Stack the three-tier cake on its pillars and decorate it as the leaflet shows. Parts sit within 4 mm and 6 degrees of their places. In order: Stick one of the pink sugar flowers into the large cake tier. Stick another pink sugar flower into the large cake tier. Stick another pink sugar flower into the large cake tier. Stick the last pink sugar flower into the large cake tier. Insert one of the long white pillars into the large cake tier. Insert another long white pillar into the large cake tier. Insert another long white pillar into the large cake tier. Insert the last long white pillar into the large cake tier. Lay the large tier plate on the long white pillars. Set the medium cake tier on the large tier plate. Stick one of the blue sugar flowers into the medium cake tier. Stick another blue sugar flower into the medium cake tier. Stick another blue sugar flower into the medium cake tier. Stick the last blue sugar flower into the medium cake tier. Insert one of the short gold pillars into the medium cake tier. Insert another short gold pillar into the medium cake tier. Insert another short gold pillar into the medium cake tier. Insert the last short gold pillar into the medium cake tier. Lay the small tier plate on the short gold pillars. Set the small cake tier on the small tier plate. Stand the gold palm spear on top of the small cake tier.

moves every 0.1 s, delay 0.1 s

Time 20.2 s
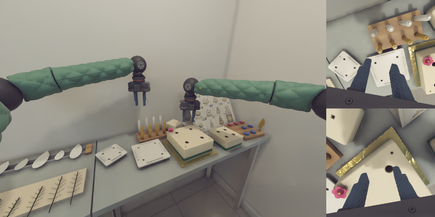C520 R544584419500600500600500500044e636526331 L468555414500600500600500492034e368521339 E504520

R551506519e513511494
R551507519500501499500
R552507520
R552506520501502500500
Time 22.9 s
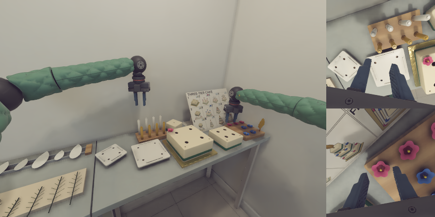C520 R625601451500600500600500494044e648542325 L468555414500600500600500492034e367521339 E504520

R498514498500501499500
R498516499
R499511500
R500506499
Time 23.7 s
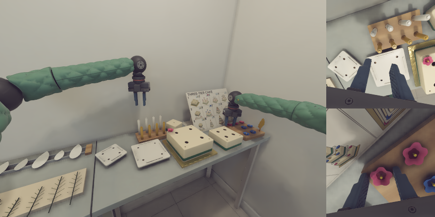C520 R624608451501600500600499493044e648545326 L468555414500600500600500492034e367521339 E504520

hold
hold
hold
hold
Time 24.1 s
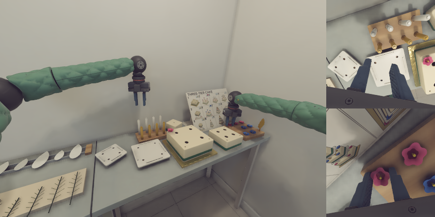C520 R624608451500600500600500493029e648545325 L468555414500600500600500492034e367521339 E504520

hold
hold
hold
hold
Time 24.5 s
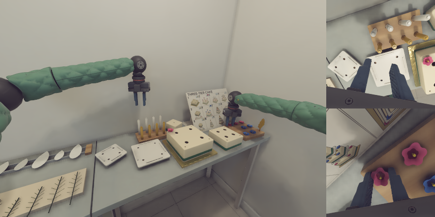C520 R624608451500600500600500493028e648545325 L468555414500600500600500492034e367521339 E504520

hold
R499486499
R498472498e490492506
R493456494e491483504
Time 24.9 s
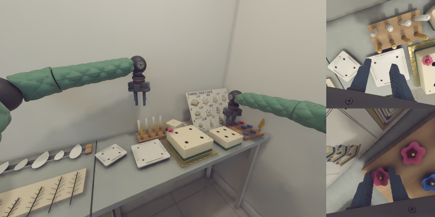C520 R624604451500600500600500493028e648543325 L468555414500600500600500492034e367521338 E504520

R485451488e494481500
R474456479500499500500
R465467471
R458478465500499500500
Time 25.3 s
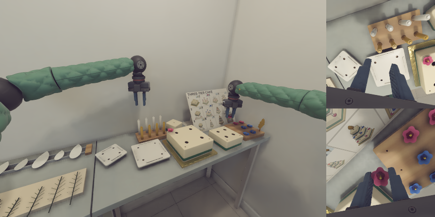C520 R615587443501600500600499494028e651534321 L468555414500600500600500492034e368521339 E504520

R454485463500499501500
R454492463499499501500
R454495463499499501500e501496498
R452496462
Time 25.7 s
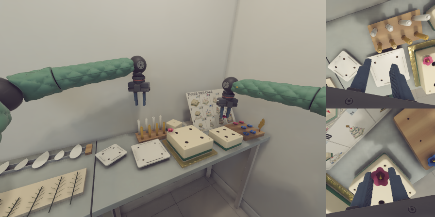C520 R596583428500600500600500495028e656531315 L468555414500600500600500492034e367521339 E504520

R453495461500499500500
R453496462
R453496462499498500500e494495504
R453497463
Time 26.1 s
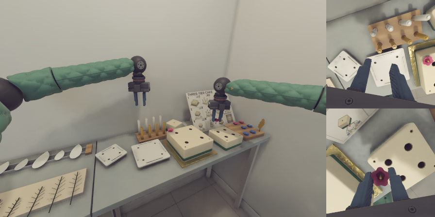C520 R580582415501600501600499496028e657529314 L468555414500600500600500492034e368521339 E504520

R452496462
R453496462500499501500
R454495462e488495510
R453496461e485493512
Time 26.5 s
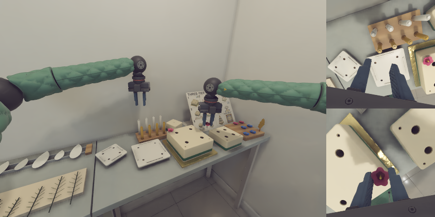C520 R558580397500600501600500498028e654525315 L468555414500600500600500492034e368521339 E504520

R453496462499499500500e483494514
R454497463e483496515
R454499463500498500500e481495516
R458501466e481496516
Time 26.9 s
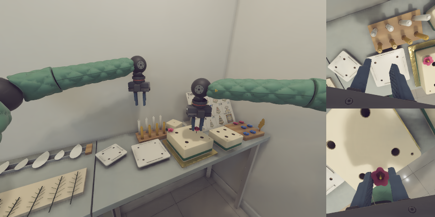C520 R539580382501600500600499500028e648521319 L468555414500600500600500492034e368521339 E504520

R464503470e482498515
R475506479e487502512
R485509486e491506510
R495506494e496507506
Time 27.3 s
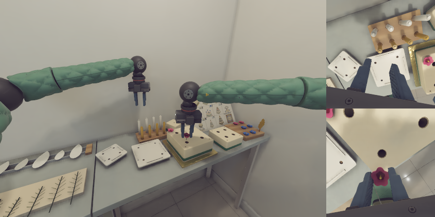C520 R528582374501600501600499501028e644519323 L468555414500600500600500492034e368521339 E504520

R499502498e498505504
hold
hold
hold
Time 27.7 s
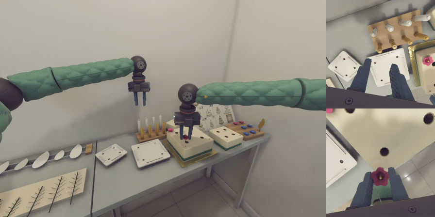C520 R527584373501600500600499501028e643520324 L468555414500600500600500492034e368521339 E504520

hold
R502499499
hold
R502499499
hold
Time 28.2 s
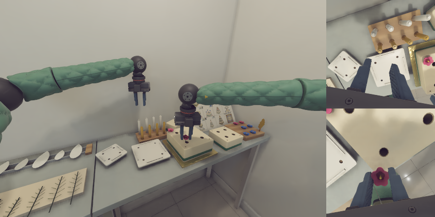C520 R528584373501600500600499501028e643520323 L468555414500600500600500492034e368521339 E504520

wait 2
R500503496500499501500
R500507494
R501509494
R501508496
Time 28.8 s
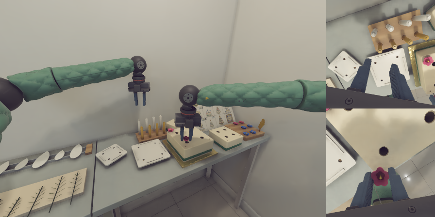C520 R528586372500600500600500502028e644521323 L468555414500600500600500492034e368521339 E504520

R501508497
R500509498
R500509499
R500509499
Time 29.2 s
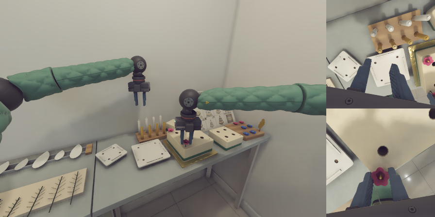C520 R528590371500600500600500502028e645524324 L468555414500600500600500492034e368521339 E504520

R500508499
R500505499
R501502499
hold
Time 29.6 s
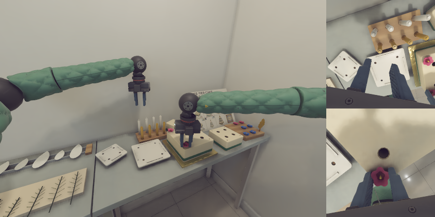C520 R528593371500600500600500502028e645525324 L468555414500600500600500492034e368521339 E504520

hold
R501499499500500500516
hold
hold
hold
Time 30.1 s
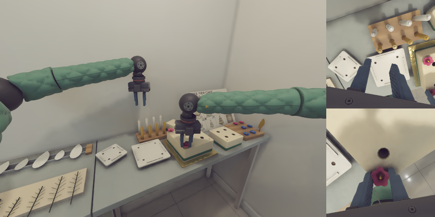C520 R528593371500600500600500502042e645525324 L468555414500600500600500492034e368521339 E504520

R500499499
Re496500503
hold
hold
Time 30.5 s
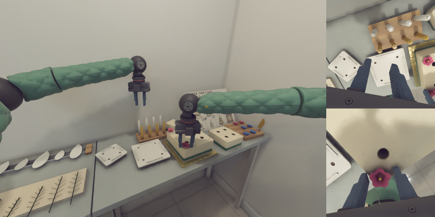C520 R528593371500600500600500502044e645524324 L468555414500600500600500492034e368521339 E504520

hold
R501486499
R504474501500501500500
R515469511500504500500
